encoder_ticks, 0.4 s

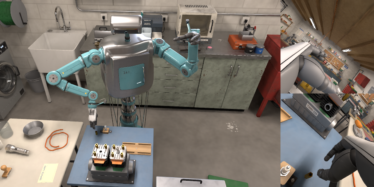R joints 17 78 -74 136 -7 -72 111, 266 -339 866, 0 1 -100, 90 -43 0, 15, tips 15 26 124, 15 68 125, 6 44 74. L joints 75 22 -5 108 56 -69 85, 512 151 1552, 27 -96 5, -92 -28 -27, 96, tips 15 12 123, 21 -106 124, 4 -106 125. Torso joints 392. Base. Camera 1383 -418 2015, -73 28 -62, 36 93 0
2241,2936,1204,3600,1972,1224,3313,15,15,26,124,15,68,125,6,44,74,2900,2298,1997,3271,2682,1267,3020,96,15,12,123,21,-106,124,4,-106,125,392,0,0,2048

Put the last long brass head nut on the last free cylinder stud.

2220,2886,1166,3532,1912,1233,3356,15,15,26,124,15,68,125,6,44,74,2900,2298,1997,3271,2681,1267,3021,96,15,12,123,21,-106,124,4,-106,125,392,0,0,2048
